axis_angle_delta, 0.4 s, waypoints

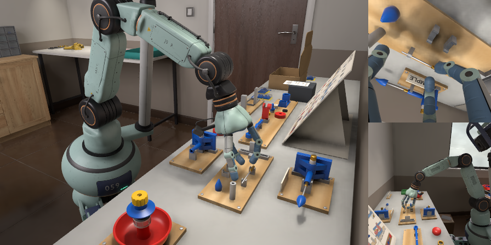R 539 206 838, 34 16 -93, -43 90 0, 58, tips 0 -76 147, 15 9 146, -15 9 147. Base. Camera 963 -249 1202, -78 50 -39, 55 84 -2

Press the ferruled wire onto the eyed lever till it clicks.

position: 0.9 0.6 -2.4; rotation: -0.71 0.48 -0.52 0.4; gripper: 5.9; thumb: 0.0 0.0 0.1; index: 0.0 0.0 0.0; middle: 0.0 0.1 -0.1
base: 0.0 0.0 0.0
